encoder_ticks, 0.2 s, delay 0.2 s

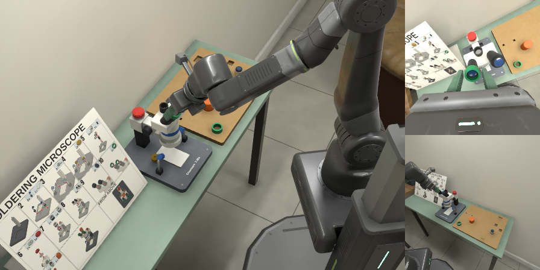R joints -87 20 106 -32 32 78, 205 470 266, 31 40 -86, 58 -80 -17, 44. Torso joints 417. Base. Camera -688 505 1236, 63 -8 -77, -13 -99 -1
1061,2275,3255,1681,2412,2931,44,417,0,0,2048

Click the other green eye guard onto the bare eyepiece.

1058,2265,3255,1687,2422,2927,42,417,0,0,2048
